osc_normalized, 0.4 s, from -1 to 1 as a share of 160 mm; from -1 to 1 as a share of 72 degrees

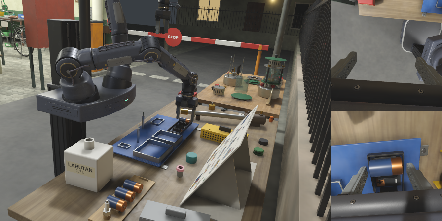R 448 221 55, 0 0 -100, 100 1 0, 73. L 161 466 471, 0 0 -100, 0 -100 0, 110. Base. Camera 891 -1067 592, -37 86 -35, 90 42 7

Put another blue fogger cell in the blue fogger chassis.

[0.010, -0.092, 0.163, -0.001, 0.001, -0.076, -0.57, 0.000, 0.002, -0.001, 0.000, 0.000, 0.000, -1.00, 0.000, 0.000, 0.000]
